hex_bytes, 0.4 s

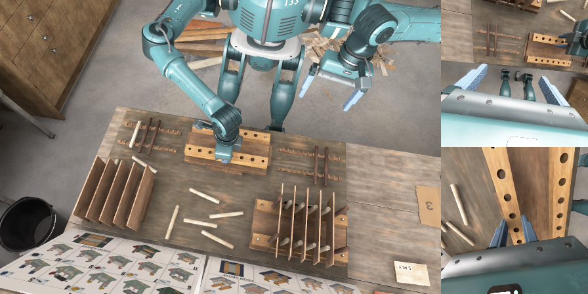R 16 793 364, 1 100 1, 18 -1 98, 29. L 270 588 429, -17 98 -14, -95 -13 27, 110. Base. Camera 874, 0 90 44, 100 0 0

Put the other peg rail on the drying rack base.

80480B8FE800800800FFF800800800800800800000800800800
